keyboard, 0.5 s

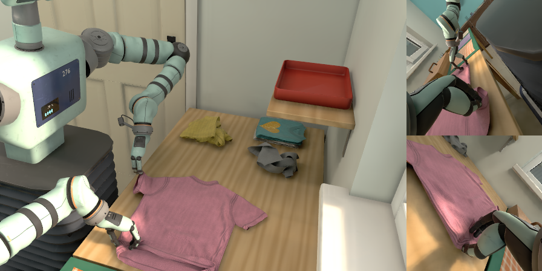R -190 708 617, 1 100 0, 100 -1 -5, 25, tips 13 21 104, 17 58 105, 3 58 105. L -191 666 877, 0 100 0, -1 0 100, 0, tips 13 -38 102, 18 -45 104, 4 -45 104. Base. Camera 723, 1 52 86, 100 -2 0

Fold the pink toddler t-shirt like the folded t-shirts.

R> d3 f1 s1 x22 thumb 2 15 -4 index 0 -7 -2 middle 0 -3 -1
